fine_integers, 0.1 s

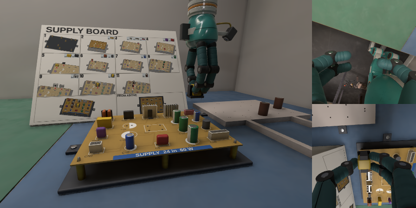R 504 -182 101, 1 0 -100, -100 0 -1, 19, tips 0 -18 145, 12 17 147, -12 18 146. L 272 326 202, 0 1 -100, 28 -96 -1, 43, tips 0 31 130, 12 -29 130, -12 -29 131. Base. Head -11 15. Camera 186 -18 148, 95 -19 -26, -19 -98 0
50432,-18194,10055,-22194,22214,-116,1855,0,-1803,14517,1152,1747,14661,-1152,1776,14616,27184,32609,20217,-31048,-4353,9,4323,0,3100,12975,1152,-2930,13049,-1151,-2936,13052,0,0,0,-1963,2641

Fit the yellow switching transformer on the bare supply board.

47441,-13211,10455,-22192,22212,-13,386,0,-342,13898,1151,623,14250,-1152,754,14228,27194,32617,20232,-31052,-4358,-6,4305,0,3092,12978,1152,-2885,13043,-1152,-2915,13079,-4,1,-1,-1987,2646
